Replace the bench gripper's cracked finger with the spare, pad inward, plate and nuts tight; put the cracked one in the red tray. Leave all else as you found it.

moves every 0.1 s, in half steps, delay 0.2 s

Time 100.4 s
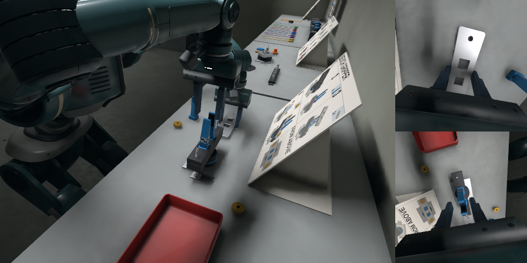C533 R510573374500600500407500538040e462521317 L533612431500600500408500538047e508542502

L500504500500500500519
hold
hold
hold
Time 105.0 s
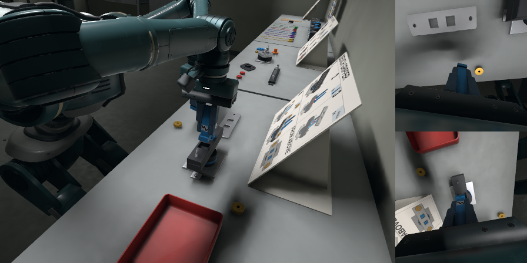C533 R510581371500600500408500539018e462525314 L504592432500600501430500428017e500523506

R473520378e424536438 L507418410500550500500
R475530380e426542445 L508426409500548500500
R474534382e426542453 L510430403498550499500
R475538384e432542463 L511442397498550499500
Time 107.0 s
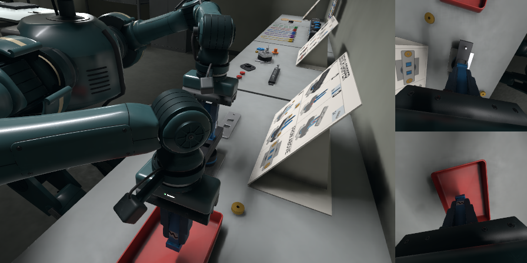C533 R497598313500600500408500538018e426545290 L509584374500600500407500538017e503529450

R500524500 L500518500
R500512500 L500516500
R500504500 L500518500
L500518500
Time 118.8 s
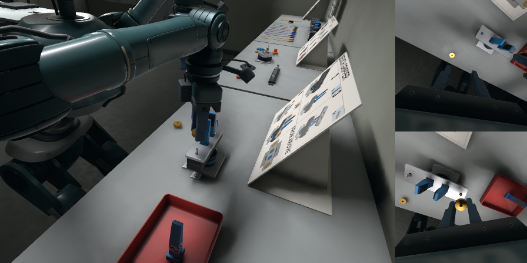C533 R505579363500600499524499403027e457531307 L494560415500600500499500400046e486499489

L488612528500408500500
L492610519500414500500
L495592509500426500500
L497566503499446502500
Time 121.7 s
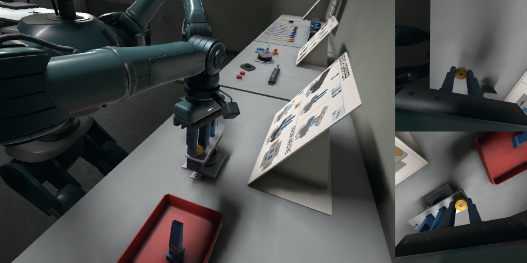C533 R505590363500600500427500432027e457532306 L504591421500600500592500461026e486498483

R500502500501618498500 L554446485500490500500
R500502500501618498500 L536464490501492498500
R500502500501616498500e495480509 L518484495
R500502500501618498500
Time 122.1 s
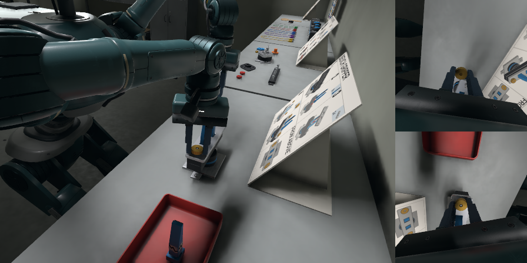C533 R505590363500600500401500515027e456528307 L517578417500600500595500470026e486498482

R500502500500618500500
R500502500500616500500e497478510
R502502501501618498500
R502502501500616500500
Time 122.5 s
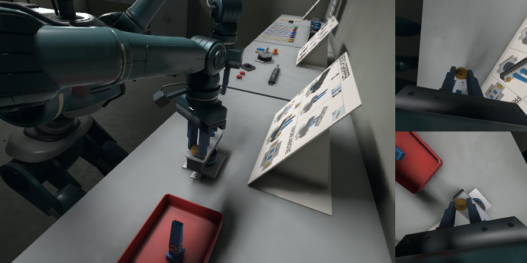C533 R505590363500600500450500586027e455525309 L519576417500600500596500471026e486498481

R502502501500616500500e494476513
R502502501501616498500
R502502501501616498500
R502502501501618498500e495472517
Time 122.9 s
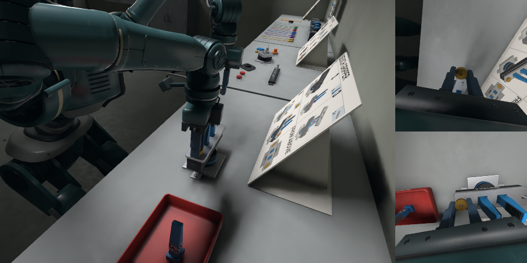C533 R505590363500600500536500593027e454519311 L518577417500600500596500471026e486498481

R502502501501618498500e498486508
R502502501501616498500
R502502501501614498500
R502502501501610498510
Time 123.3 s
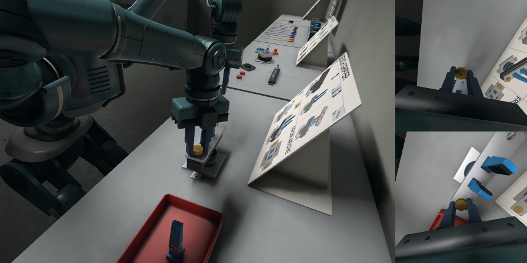C533 R505590363500600500595500530027e453515314 L519576417501600500596500471026e486498481

R502502501501568498509
R502500501501522498500
L500498500
R500500500500492500500
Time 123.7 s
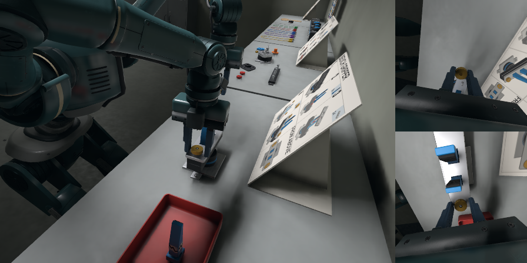C533 R505591363500600500595500468036e452511316 L519577417500600500596500471026e486498481

R500500500500450500500
R500500500500404500500
R500500500499386502500
R500500500498384501500e506524487
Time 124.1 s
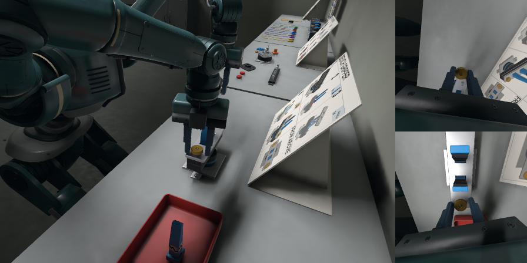C533 R505591363500600500600500493036e452513315 L519576417500600500596500471026e486498481

R500500500498384499500
R500500500500382500500
R500502500499384502500e505520489
R500500500500384500500
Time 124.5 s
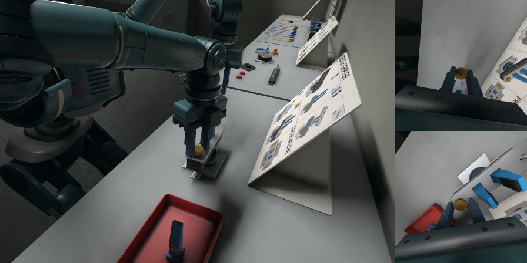C533 R505590363500600500567500574036e454519312 L519576417500600500596500471026e486498481

R500500500500382500500
R498502499499384502500e505518491
R500500500499384502500
R500498500500386500500
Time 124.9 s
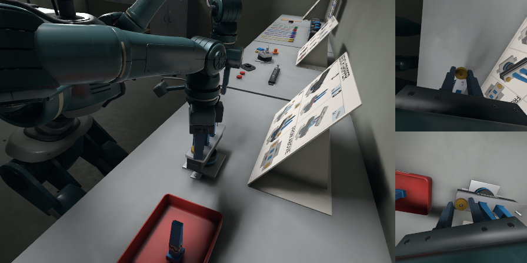C533 R505591363500600500484500599036e455524309 L519576417500600500596500471026e486498481

R500500500500384500500e502518492
R500502500500384500500
R500500500500384500500
R500500500500384500500e503514497
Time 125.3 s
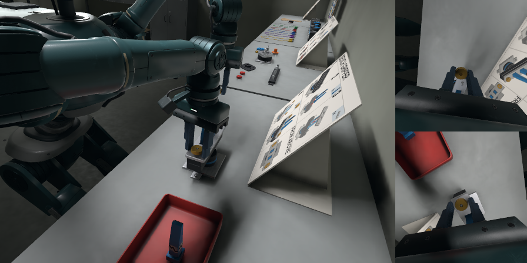C533 R505590363500600500413500549036e456528307 L519576417500600500596500471026e486498481

R500500500500382500500
R500500500499382502500
R500500500498384501500e505512497
R499500502500384500500
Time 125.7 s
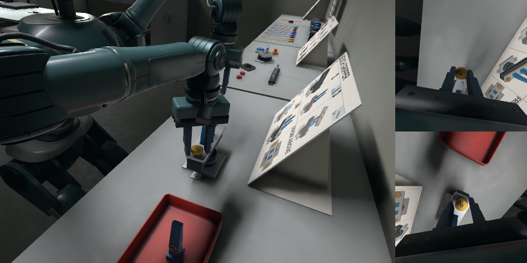C533 R505590363500600500407500463036e456532306 L519576417500600500596500471026e486498481

R499500502500382500500
R500502500500392500465e502510499
R500500500500434500500
R500500500500478500500
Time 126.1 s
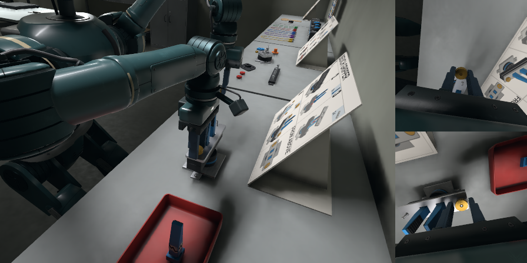C533 R505591363500600500471500404035e457535305 L519576417500600500596500471026e486498481

hold
R502500501500508500500
R502500501500550500500
R502500501500596500500
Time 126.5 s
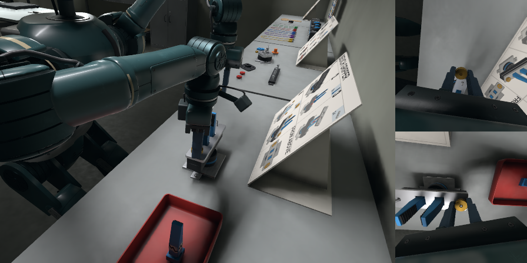C533 R505591363500600500489500401027e457536305 L519576417500600500596500471026e486498481

R502500501500614500500e497484503
R502500501500618500500
R502500501501618498500
R502500501501618498500e494482505
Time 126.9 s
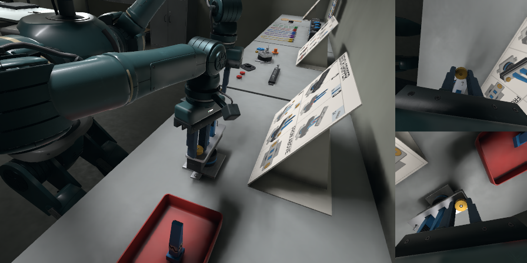C533 R505591363500600500428500431027e457534306 L519576417500600500596500471026e486498481

R502500501501618498500
R502500501501618498500
R502500501501618498500e494480505
R502500501501618498500
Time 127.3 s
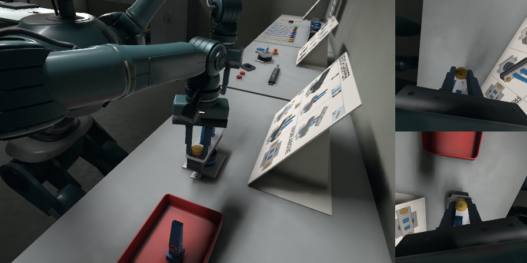C533 R505591363499600500401499514027e456531307 L519576417500600500596500471026e486498481

R502500501501616498500
R502500501499618498500e495478509
R502500501499616498500
R502500501501616498500
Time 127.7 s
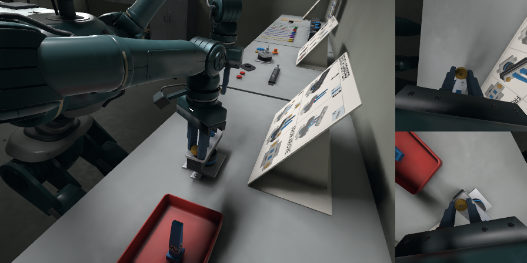C533 R505591363499600500450499586027e455527308 L519576417500600500596500471026e486498481

R502500501501616498500e497476512
R502500501501616498500
R502500501501616498500
R502500499500616500500e496474515
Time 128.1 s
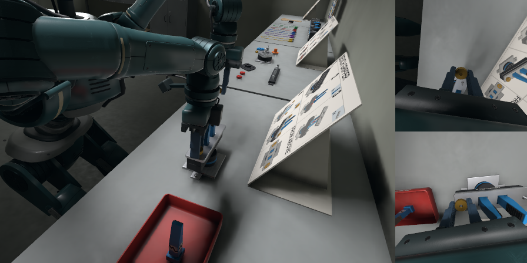C533 R505591363500600500536500593027e454522310 L519576417501600500596500471026e486498481

R502500499501616498500
R502500499501618498500
R502500499501618498500
R502500499501606498500e494472519
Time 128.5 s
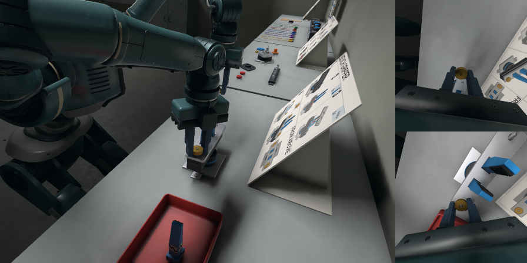C533 R505591363500600500595500530027e453517312 L519576417500600500596500471026e486498481

R502500499501566498500
hold
hold
R502500499498500499500
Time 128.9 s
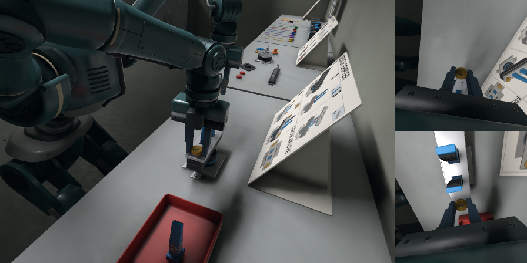C533 R505591363500600501595501468027e452512316 L519576417501600500596500471026e486498481

hold
hold
R502500499501498498510
R502500499501498498509
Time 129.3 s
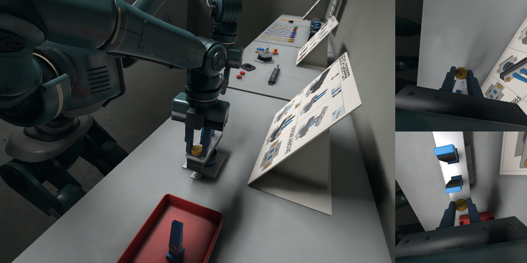C533 R505591363499600500594501467027e452512316 L519576417500600500596500471026e486498481

hold
hold
R498500499498492499500
R500500500498450499500
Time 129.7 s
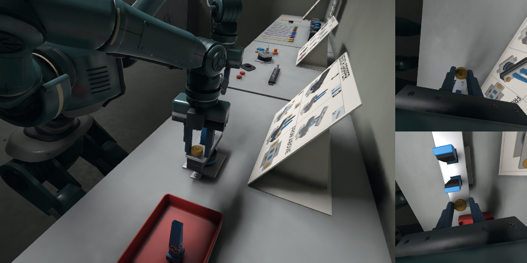C533 R505591363500600501595500468036e452512316 L519576417500600500596500471026e486498481

R500500500499406502500
R500500500499388502500
R500500500500384500500
R498500501500384500500e503522488
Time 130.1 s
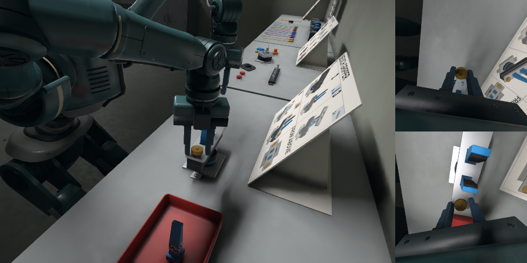C533 R505591363500600500599500516036e453515314 L519576417500600500596500471026e486498481

R500500500499384502500
R500500500499384502500
R500500500500384500500e503520488
R500500500500384500500
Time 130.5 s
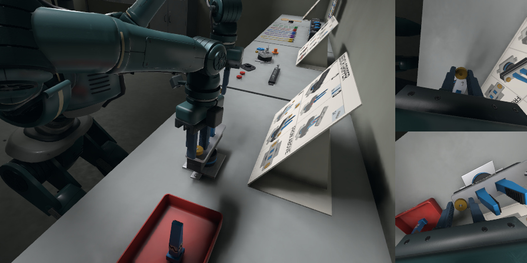C533 R505591363500600500549500587036e454520311 L519576417500600500596500471026e486498481

R500500500500386500500
R499500502500386500500e504518493
R500500500500384500500
R500500500500382500500 L500500500
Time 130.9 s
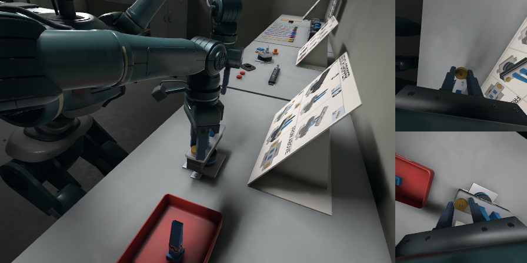C533 R505591363500600500463500593036e455525308 L519576417500600500596500471026e486498481

R500500500500382500500e502514494
R499500502500384500500
R498500501498386499500
R500500500498384499500
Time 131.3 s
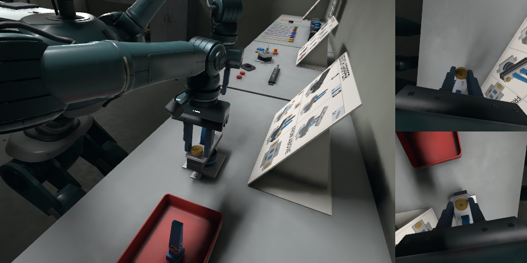C533 R505591363500600500404500529036e456529307 L519576417500600500596500471026e486498481

R501500498499384502500e503512497
R500500500499384502500
R500500500500384500500
R500500500500384500500e502512499
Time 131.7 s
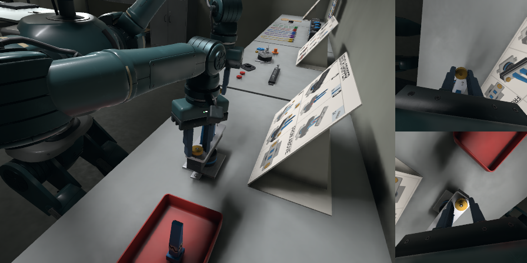C533 R505591363500600500418500443036e457533306 L519576417500600500596500471026e486498481

R500500500500392500465
R499500502498434499500
R500500500498476499500
hold
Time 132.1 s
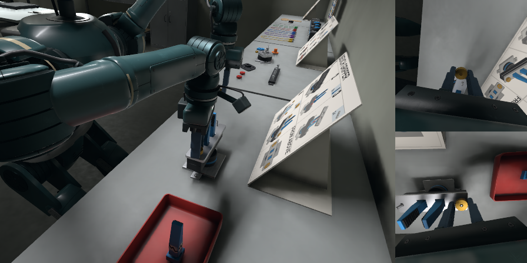C533 R505590363500600500485500401027e457536305 L519576417500600500596500471026e486498481

R499500502499508502500
R499500502500550500500
R499502502500596500500e499486504
R499502502500616500500
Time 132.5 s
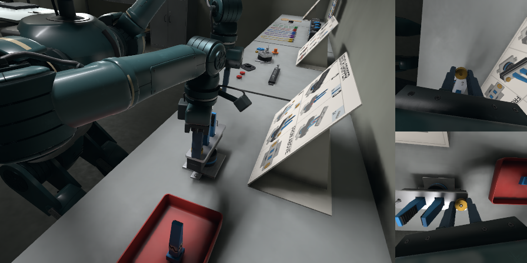C533 R505590363500600500482500402027e457536305 L519576417500600500596500471026e486498481

R499502502502616501500
R499502502502618499500e493482502
R499502502501618498500
R499502502501616498500
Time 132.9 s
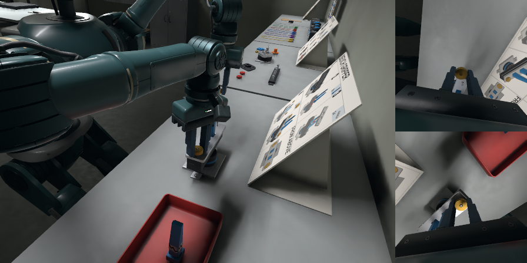C533 R505590363500600500414500449027e457534306 L519576417500600500596500471026e486498481

R499502502502616499500e496484505
R499502502502618499500
R499502502501618498500
R499502502501616498500e496482507
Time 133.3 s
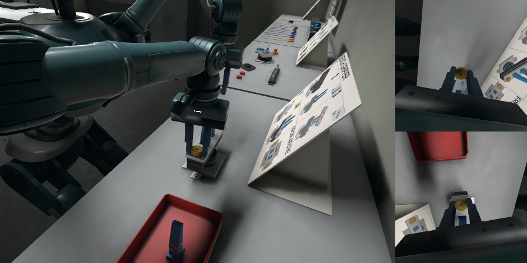C533 R505591363500600500407500536027e456530307 L519576417500600500596500471026e486498481

R499502502501616498500
R499502502500618500500
R499502502500616500500e495478509
R500502500501618498500
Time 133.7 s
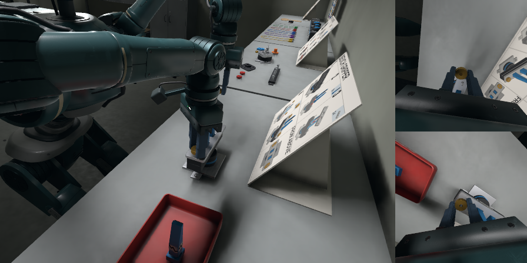C533 R505591363500600500470500595027e455526308 L519577417500600500596500471026e486498481

R500502500501616498500
R500502500500616500500e496476513
R500502500500616500500
R500502500500618500500
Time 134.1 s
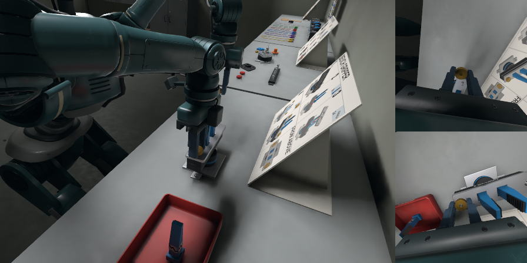C533 R505591363500600500555500583027e454522310 L519576417500600500596500471026e486498481

R500502500501616498500
R500502500501616498500e493470517
R500502500501608498500
R500502500501566498500
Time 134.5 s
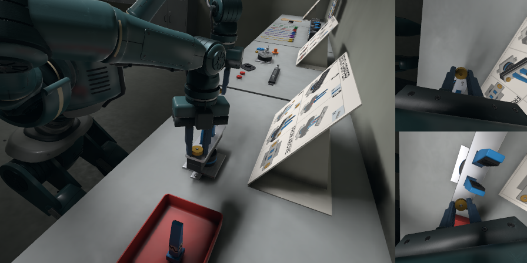C533 R505591363500600500600500508027e453516313 L519576417500600500596500471026e486498481

R500502500501524498500
hold
hold
R500500500500498500510
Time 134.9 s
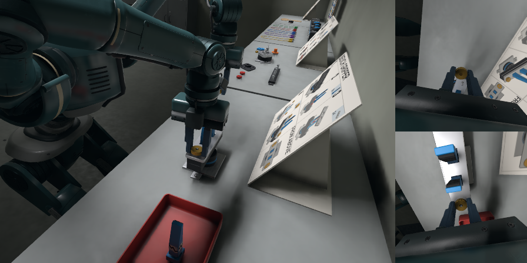C533 R505591363500600500594500467027e452512316 L519576417500600500596500471026e486498481

R500500500500498500509
hold
hold
R500500500500492500500
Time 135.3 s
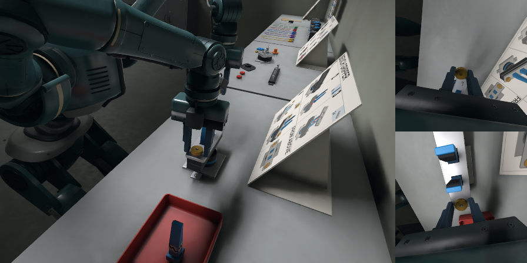C533 R505591363500600500595500468036e452512316 L519576417500600500596500471026e486498481

R500500500500450500500
R502500501500406500500
R500500500500388500500
R500500500500386500500e504522487
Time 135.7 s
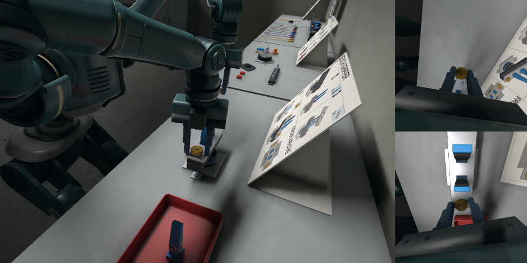C533 R505591363500600500600500495036e452514315 L519576417500600500596500471026e486498481

R500500500500384500500
R500500500500384500500
R500502500500384500500
R500502500498384501500e506518493
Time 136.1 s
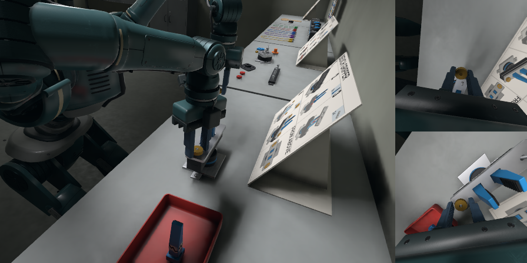C533 R505591363500600500567500574036e454519311 L519576417500600500596500471026e486498481

R500500500498384499500
R500498500500384500500
R500500500499384502500e504516493
R500500500499384502500
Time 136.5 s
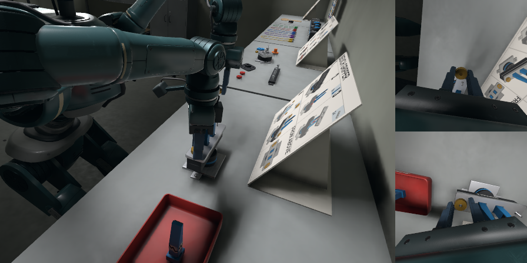C533 R505591363500600500485500599036e455524309 L519576417500600500596500471026e486498481

R499500502500382500500
R500502500500384500500e502516494
R500502500500384500500
R500500500500384500500
